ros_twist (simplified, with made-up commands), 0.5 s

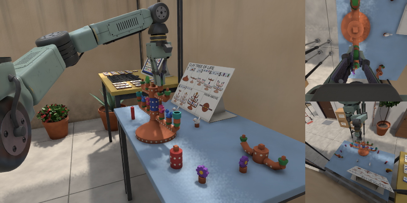R 668 388 261, 1 1 -100, 100 8 1, 11. Base. Camera 386 -325 408, 31 91 -29, 94 -34 -5

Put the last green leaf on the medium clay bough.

twist: {linear: {x: 0.001, y: 0.000, z: -0.018}, angular: {x: 0.00, y: 0.00, z: 0.00}}
gripper: {position: 0.000}
cmd_vel: {linear: {x: 0.000, y: 0.000}, angular: {z: 0.000}}
